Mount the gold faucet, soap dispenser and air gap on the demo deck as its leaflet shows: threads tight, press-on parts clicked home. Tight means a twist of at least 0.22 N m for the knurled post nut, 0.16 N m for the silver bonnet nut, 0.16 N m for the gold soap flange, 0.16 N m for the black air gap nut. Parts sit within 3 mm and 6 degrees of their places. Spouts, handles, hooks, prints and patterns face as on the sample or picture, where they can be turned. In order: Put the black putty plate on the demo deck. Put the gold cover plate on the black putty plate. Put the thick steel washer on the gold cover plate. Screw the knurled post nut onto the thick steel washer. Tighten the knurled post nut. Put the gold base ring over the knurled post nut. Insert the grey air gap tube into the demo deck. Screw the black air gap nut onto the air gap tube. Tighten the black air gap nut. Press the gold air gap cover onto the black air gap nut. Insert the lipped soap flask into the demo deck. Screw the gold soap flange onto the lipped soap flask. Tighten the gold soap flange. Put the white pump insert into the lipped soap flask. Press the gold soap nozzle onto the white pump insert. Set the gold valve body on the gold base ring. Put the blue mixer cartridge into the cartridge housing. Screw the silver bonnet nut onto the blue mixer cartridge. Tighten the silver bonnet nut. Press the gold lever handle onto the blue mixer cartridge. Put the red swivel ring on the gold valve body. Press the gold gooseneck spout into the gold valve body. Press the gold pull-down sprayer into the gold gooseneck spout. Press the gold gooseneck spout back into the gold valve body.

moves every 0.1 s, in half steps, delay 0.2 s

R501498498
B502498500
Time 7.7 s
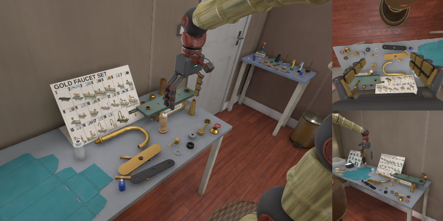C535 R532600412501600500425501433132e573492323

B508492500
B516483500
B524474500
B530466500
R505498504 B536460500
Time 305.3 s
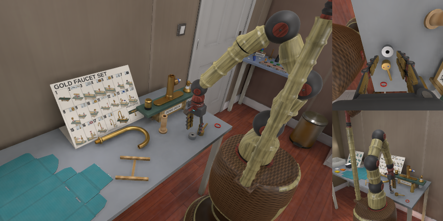C535 R565686477512599510431501573059e612534440

hold
hold
hold
hold
hold
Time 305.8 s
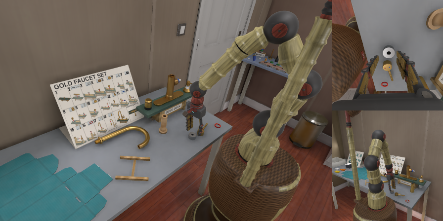C535 R565687476512599510431501573059e612534439

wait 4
R504498501
hold
hold
hold
R497506500
R494514501
R494526501
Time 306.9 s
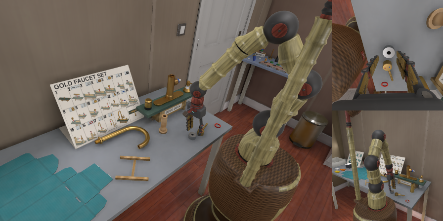C535 R565687476512599510431501573059e611534440

R496532499500498500478
R498528499
R500518500
R503506500
hold
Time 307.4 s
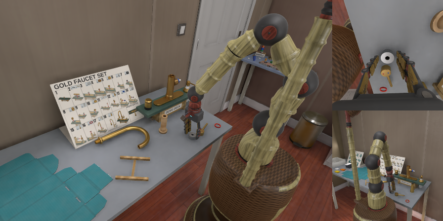C535 R563694476513599510431502572059e605537443

hold
R503498500500500500480
hold
hold
hold
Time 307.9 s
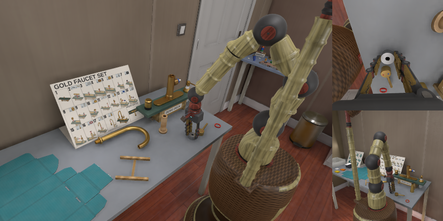C535 R563695476512599510431501572042e605537443

hold
hold
hold
hold
R503486500
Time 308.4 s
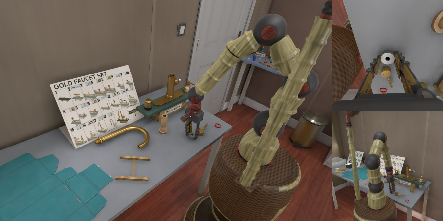C535 R563695476512599510431501572041e605537443

R502472501499500502500
R498456512496500507500
R496448523491498511500
R494446542485496518500
R490452556478494526500
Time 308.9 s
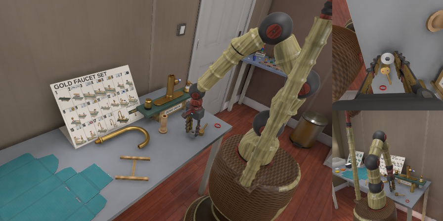C535 R563686479507600506430500571041e611534441

R488458568477494531500
R488460574479492532500
R491460576478492533500
R495460579478492533500
R498458581479492535500
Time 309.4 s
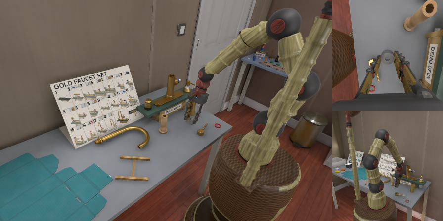C535 R560676497480597485427495568041e617533448

R502454585479492535500
R505452588479492535500
R507452589478492533500
R507452586479492532500
R505452582478492533500
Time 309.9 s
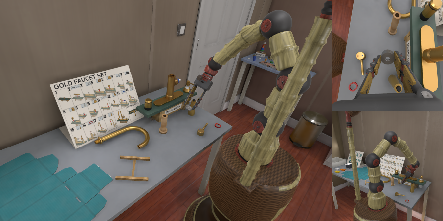C535 R561665519454582465425486565041e619538466

R503454578479494535500
R502454579479494535500
R500454581479494535500
R501454584478494533500
R499458582478494533500
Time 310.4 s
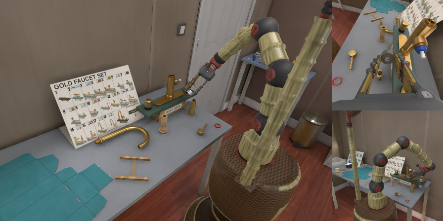C535 R562653541435557449427475564041e622549490

R493462577479494535500
R480472562479494535500
R469484544479496532500
R464496522483496527500
R462502505485496521500
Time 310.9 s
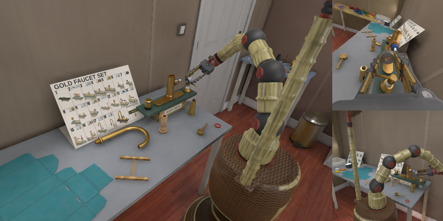C535 R559647559426526438433466566041e622568512

R468504494490498515500
R478504492494498508500
R489502494497500503500
R497498495499500502500
R498496496
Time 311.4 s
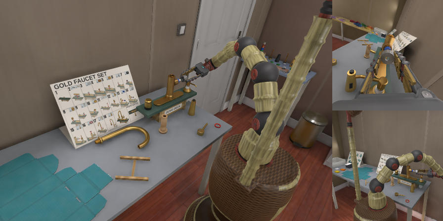C535 R554648559425515436436464567041e619576518

hold
hold
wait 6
R498496493
hold
hold
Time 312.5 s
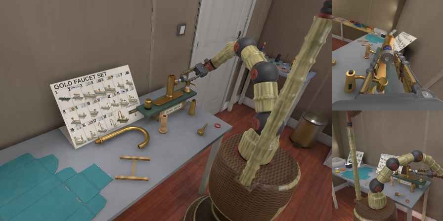C535 R553648559425515436436464567041e619576518

hold
R494498492501498498500
R486498483503498497500
R476496472
R471496466
R473496470
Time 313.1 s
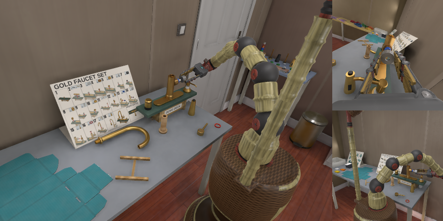C535 R550648556426516435434464566041e617575516

R478496476
R483496480
R485496480
R487496484
R489496488
